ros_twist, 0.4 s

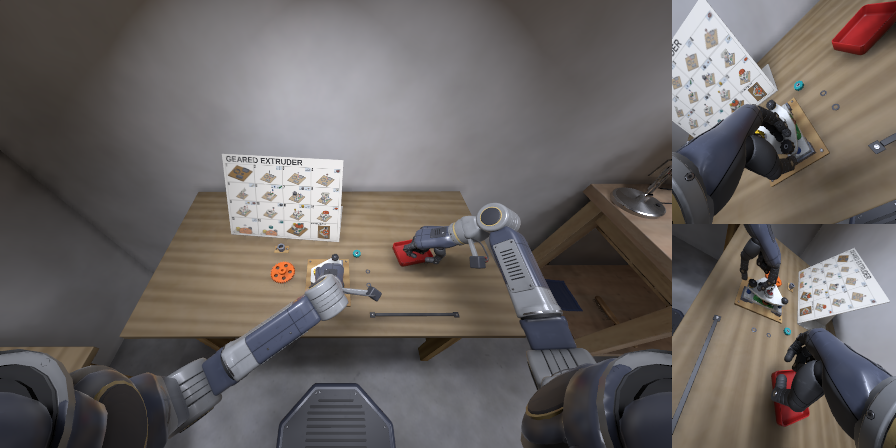R 480 -250 127, 1 0 -100, 34 94 1, 11, tips 18 28 106, 17 66 107, 6 43 74, -10 40 66, -22 39 59. L 410 0 74, 0 0 -100, -100 4 0, 31, tips 14 -24 124, 24 -70 126, 6 -70 125, -10 -41 60, -22 -40 55. Base. Head 0 50. Camera 110 -1 733, 64 0 -77, 0 -100 0

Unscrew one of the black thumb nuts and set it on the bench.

right_twist: {linear: {x: 0.001, y: 0.000, z: -0.001}, angular: {x: 0.00, y: 0.00, z: 0.00}}
right_gripper: {position: 0.011}
right_thumb: {thumb_x: 0.000, thumb_y: 0.000, thumb_z: 0.000}
right_index: {index_x: 0.000, index_y: 0.000, index_z: 0.000}
right_middle: {middle_x: 0.000, middle_y: 0.000, middle_z: 0.000}
right_ring: {ring_x: 0.000, ring_y: 0.000, ring_z: 0.000}
right_little: {little_x: 0.000, little_y: 0.000, little_z: 0.000}
left_twist: {linear: {x: 0.003, y: -0.002, z: 0.001}, angular: {x: 0.00, y: 0.00, z: -1.79}}
left_gripper: {position: 0.031}
left_thumb: {thumb_x: 0.000, thumb_y: 0.000, thumb_z: 0.000}
left_index: {index_x: 0.000, index_y: 0.000, index_z: 0.000}
left_middle: {middle_x: 0.000, middle_y: 0.000, middle_z: 0.003}
left_ring: {ring_x: 0.000, ring_y: 0.002, ring_z: 0.008}
left_little: {little_x: 0.001, little_y: 0.004, little_z: 0.007}
cmd_vel: {linear: {x: 0.000, y: 0.000}, angular: {z: 0.000}}
head: {pan: 0.00, tilt: 0.00}
